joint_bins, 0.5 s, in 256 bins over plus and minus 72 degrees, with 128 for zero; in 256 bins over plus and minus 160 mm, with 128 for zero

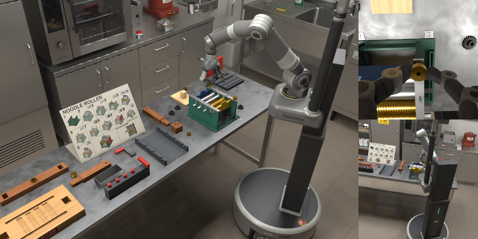R joints -42 38 -58 109 21 66 65, 569 -32 1024, 0 0 -100, -46 -89 0, 21, tips 0 -23 176, 30 96 176, 0 22 178, -30 97 175. Torso joints 816. Base. Camera 1 1775 2115, 32 -74 -59, -92 -40 1

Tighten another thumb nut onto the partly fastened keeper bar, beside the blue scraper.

118 142 110 128 141 141 187 39 128 124 129 128 128 128 128 135 130 128 127 128 128 128 128 128
